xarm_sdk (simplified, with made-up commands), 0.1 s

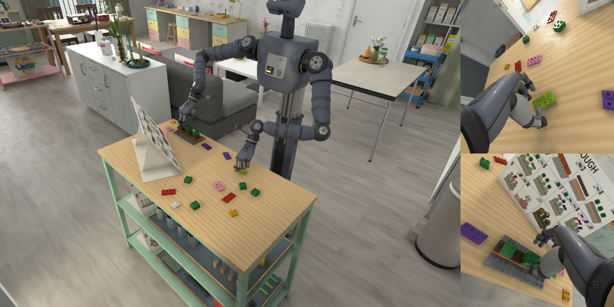R 494 -306 90, -1 0 -100, 100 -2 -1, 48, tips 15 15 124, 24 78 125, 6 78 125, -10 41 63, -22 40 57. L 522 137 25, 0 0 -100, -98 -18 0, 25, tips 16 -19 106, 16 -75 107, 7 -43 74, -10 -40 66, -21 -39 60. Base. Camera 1388 850 893, -61 -55 -57, -69 73 3
right.set_servo_cartesian([493.9, -306.0, 90.4, -179.6, -0.1, 88.7])
right.set_gripper_position(425)
right.move_thumb(14.6, 15.0, 124.1)
right.move_index(23.8, 77.9, 125.3)
right.move_middle(6.3, 77.9, 124.9)
right.move_ring(-9.9, 41.3, 63.2)
right.move_little(-22.0, 40.0, 57.1)
left.set_servo_cartesian([522.0, 137.2, 24.8, -179.9, 0.2, -79.9])
left.set_gripper_position(222)
left.move_thumb(16.2, -18.9, 106.4)
left.move_index(16.3, -74.8, 107.2)
left.move_middle(6.5, -43.1, 74.2)
left.move_ring(-9.6, -40.2, 65.8)
left.move_little(-21.5, -38.7, 59.7)
base.move(0.0, 0.0, 0.0)

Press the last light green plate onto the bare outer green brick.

right.set_servo_cartesian([494.0, -305.9, 90.2, -179.6, 0.0, 88.7])
right.set_gripper_position(428)
right.move_thumb(14.6, 14.9, 124.0)
right.move_index(23.1, 78.5, 125.3)
right.move_middle(6.3, 77.5, 125.5)
right.move_ring(-9.9, 41.3, 65.2)
right.move_little(-21.7, 39.9, 58.0)
left.set_servo_cartesian([521.4, 137.1, 19.1, -179.9, 0.0, -79.9])
left.set_gripper_position(223)
left.move_thumb(16.0, -18.9, 106.7)
left.move_index(16.2, -74.4, 107.2)
left.move_middle(6.6, -43.2, 74.3)
left.move_ring(-9.6, -40.2, 65.9)
left.move_little(-21.3, -38.6, 59.6)
base.move(0.1, 0.0, 0.0)
